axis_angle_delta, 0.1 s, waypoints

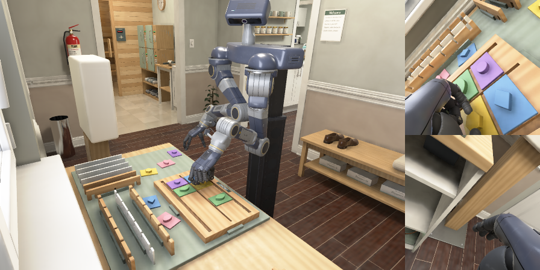R 211 -240 786, 0 0 -100, 100 0 0, 96, tips 15 -12 123, 21 106 124, 4 106 125, -13 107 122, -28 104 102. L 367 331 899, -2 8 -100, -97 -25 0, 12, tips 17 -27 107, 17 -65 108, 7 -44 68, -10 -41 60, -22 -40 55. Base. Camera 656 1145 1448, -31 -87 -37, -94 33 1

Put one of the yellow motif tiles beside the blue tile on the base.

right position: 0.0 0.0 0.0; rotation: 0.55 -0.83 -0.13 0.2
left position: 0.0 0.0 0.0; gripper: 1.7; thumb: 0.0 0.4 0.0; index: 0.0 -0.4 0.0; middle: 0.0 0.0 0.0; ring: 0.0 0.1 0.0; little: 0.0 0.0 0.0
base: 0.0 0.0 0.0
